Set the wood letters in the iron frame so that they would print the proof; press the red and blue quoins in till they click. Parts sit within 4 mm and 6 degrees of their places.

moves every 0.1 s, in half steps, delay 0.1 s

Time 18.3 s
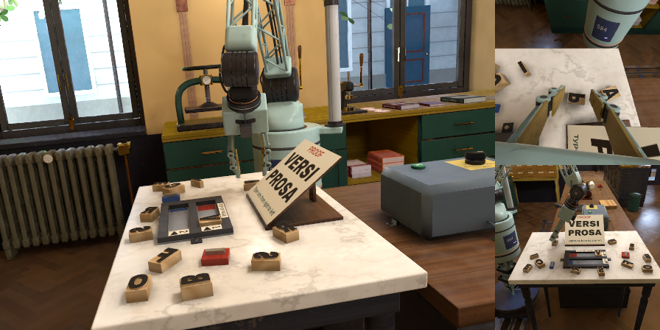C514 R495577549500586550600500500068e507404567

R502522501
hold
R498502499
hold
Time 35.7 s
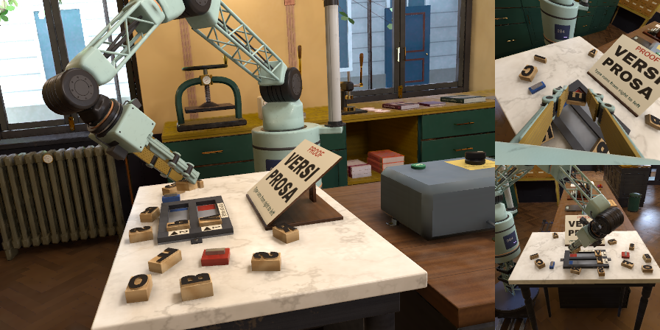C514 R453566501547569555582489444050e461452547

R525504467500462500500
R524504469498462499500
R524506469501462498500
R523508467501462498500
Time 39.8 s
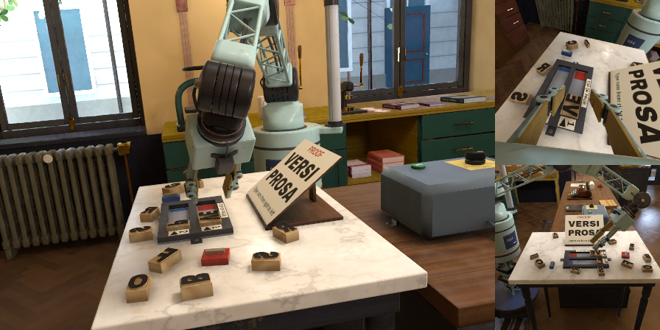C514 R474570477475571566594500535068e509461528

R528484484494464499500
R528488483495464497500
R528488483495462497500
R528490484495462497500
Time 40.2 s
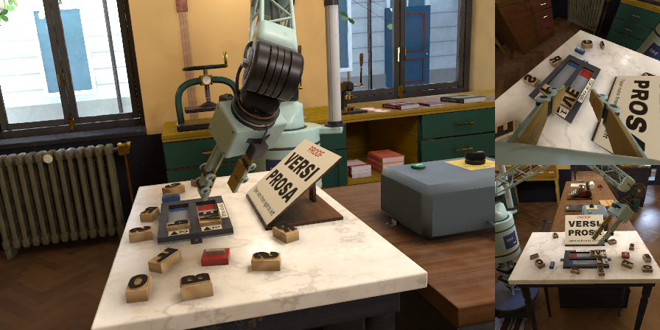C514 R480567474460574555580499559068e520449532

R529490485495464496500
R528494483495464496500
R526494484494464495500
R528494484495464493500
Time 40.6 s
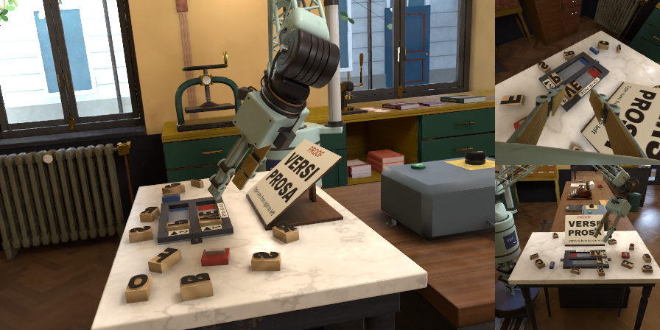C514 R486565470448576540561499579068e529439537

R528496484496464494500
R526498484496464494500
R526498484496464494500
R525496485496464494500
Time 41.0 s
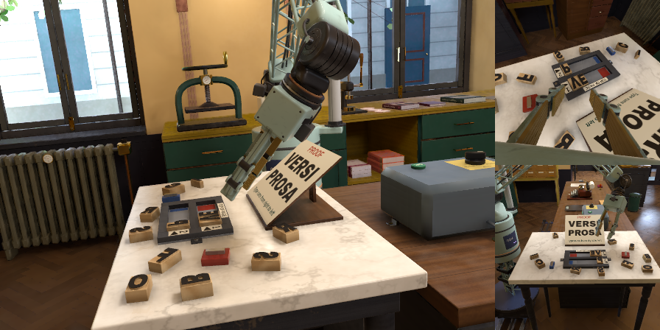C514 R492565467443579523537499593068e536430543

R526500484496464494500
R526500484499464493500
R526500484499464493500
R527502482499464493500
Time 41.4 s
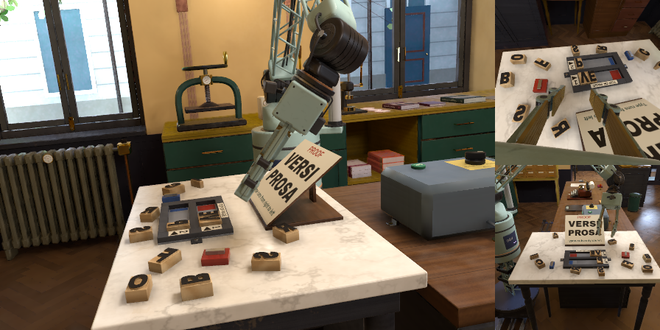C514 R497564464442581507511500599068e539422550

R526502484499462493500
R525504481499462493500
R524504483500464491500
R525508481502464492500
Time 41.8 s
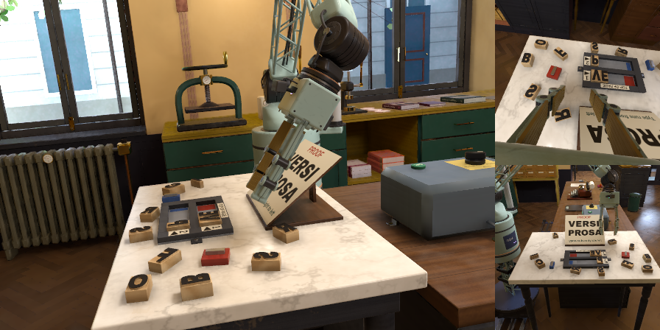C514 R503565460445583491482499598068e541415555

R527508480501464494500
R528514478501466494500
R526518479501468494500
R522520482501478494500
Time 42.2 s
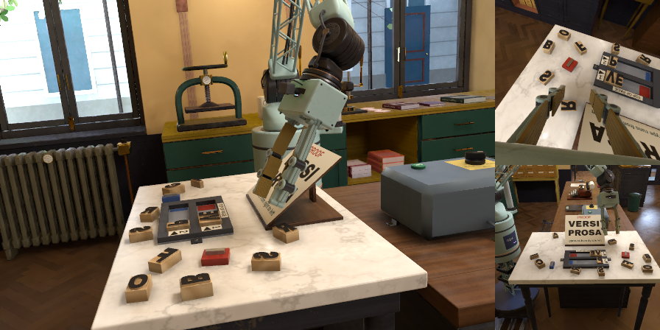C514 R509567456453585478457499590068e541412558

R519522485500488496500
R511518490
R504512495
R500504500
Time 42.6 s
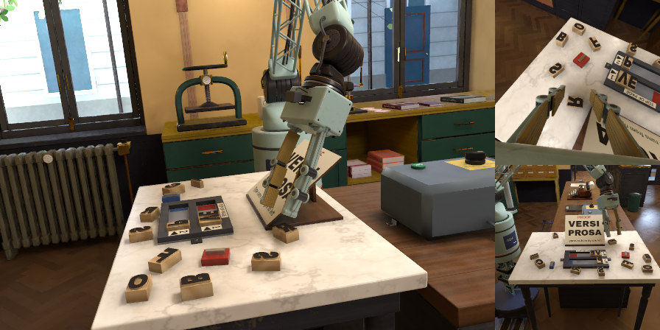C514 R513572452457587474447499585068e541414556

hold
hold
hold
R500516500
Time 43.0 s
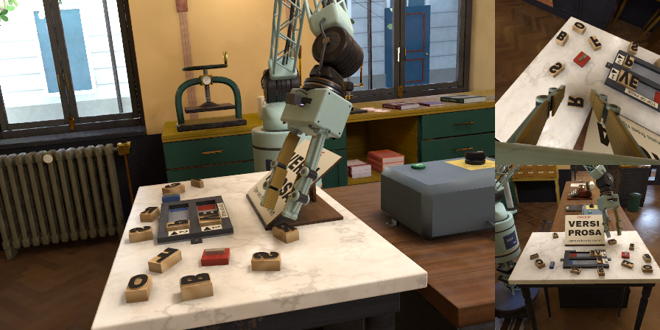C514 R513572452457587474447500585068e541414556

R499530502
R497538501
R499536502
R499530502
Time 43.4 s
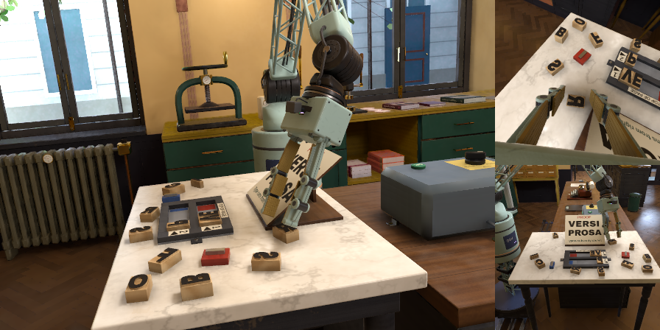C514 R512577452457587474447500585068e541417554

R500522500
R500508500
hold
hold
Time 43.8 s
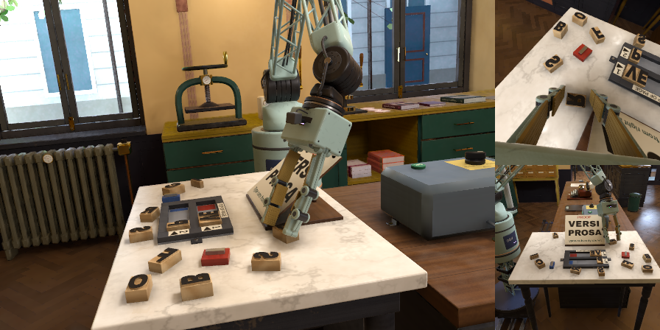C514 R512582453457587474447500585068e541419552

R499500502500500500478
hold
hold
hold
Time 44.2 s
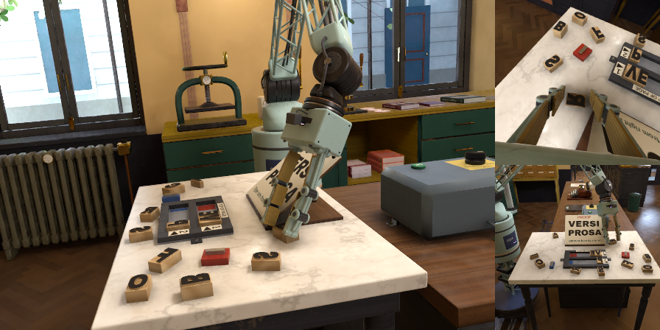C514 R512582453457587474447500585062e541419551

hold
hold
hold
R500500500500500500494
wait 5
R496478503500504500500
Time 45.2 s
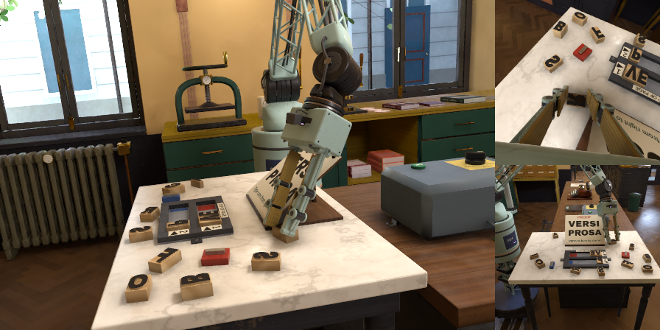C514 R512582453457587474447500585051e541419552

R488458506500508500500
R476448513503518499500
R466456515503530499500
R461466517504538502500
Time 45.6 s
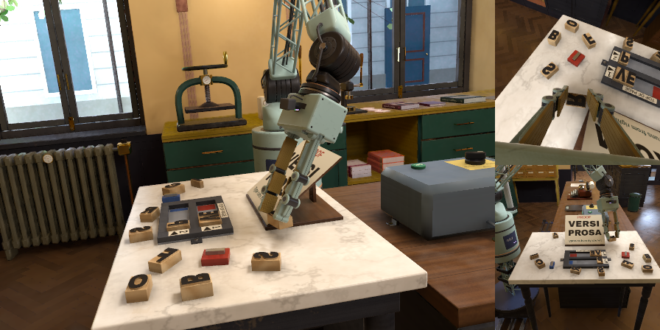C514 R509574454456587478456500590051e540416555

R461472517505540504500
R462482515505538504500
R462486515504538502500
R461488517504540502500
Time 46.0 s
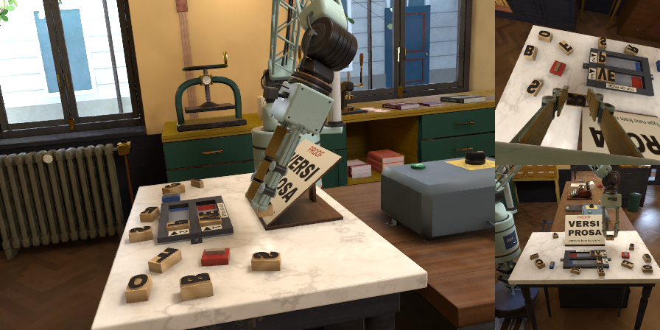C514 R501568458451587494483498599051e537417553

R461490517504540502500
R462494515504538502500
R462494515504538502500
R460496514504538502500
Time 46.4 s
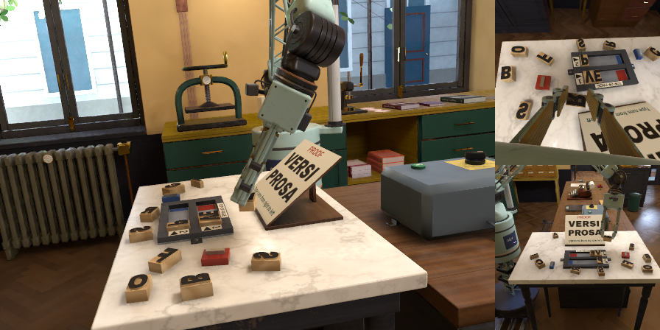C514 R492566461452587510512496599051e532422549

R461496517504538500500
R459498516504538500500
R459500516504538500500
R459500516504538500500
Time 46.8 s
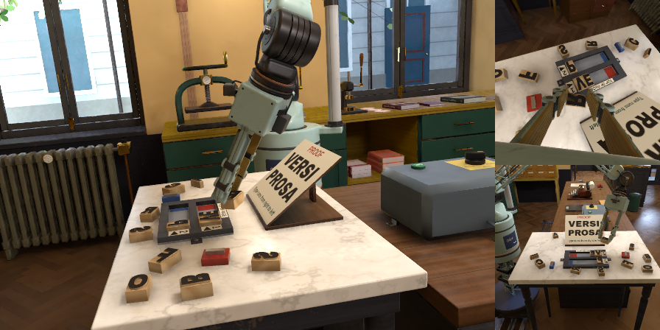C514 R484565465457587525540493591051e525428544

R458502518503538499500
R458502518503538499500
R458502518503538499500
R458504518503538499500
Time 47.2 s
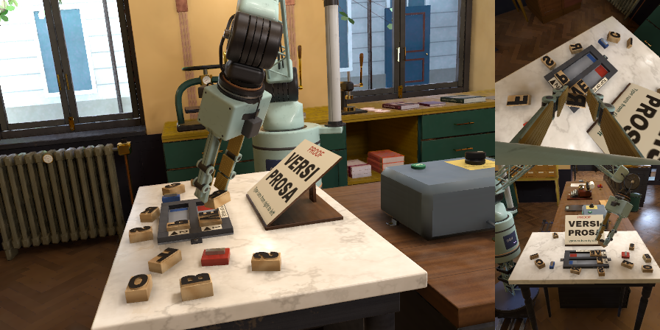C514 R475565468467587538564491576051e515435540

R457504519504538497500
R456506518504536497500
R456506518504538497500
R456510521503538499500
